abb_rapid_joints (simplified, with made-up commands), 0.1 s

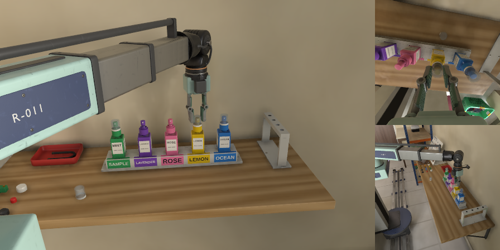R joints 31 90 151 151 0 -89 -42, 700 -398 161, 0 0 -100, 19 -98 1, 25. Torso joints 702. Camera -198 -315 530, 91 -5 -40, -7 -100 -3
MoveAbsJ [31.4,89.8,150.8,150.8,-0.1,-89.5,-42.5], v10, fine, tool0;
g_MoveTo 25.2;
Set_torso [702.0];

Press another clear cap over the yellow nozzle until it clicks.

g_MoveTo 39.4;
